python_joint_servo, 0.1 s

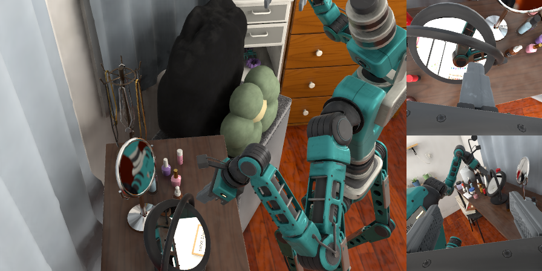R joints 66 27 -22 97 -51 85 -25, 383 -60 499, -33 93 -15, 94 31 -13, 94. L joints -42 47 91 132 -104 107 16, 217 534 291, 50 23 -84, 42 -91 0, 0. Torso joints 211. Camera -220 1091 1263, 43 -54 -73, -78 -63 1
right.servo_j([1.151, 0.473, -0.377, 1.692, -0.882, 1.477, -0.431])
right.gripper.move(0.094)
left.servo_j([-0.733, 0.815, 1.586, 2.309, -1.810, 1.870, 0.279])
left.gripper.move(0.000)
torso.move(0.211)

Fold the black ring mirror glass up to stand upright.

right.servo_j([1.148, 0.473, -0.378, 1.693, -0.884, 1.477, -0.432])
left.servo_j([-0.835, 0.616, 1.615, 2.299, -1.805, 1.747, 0.083])
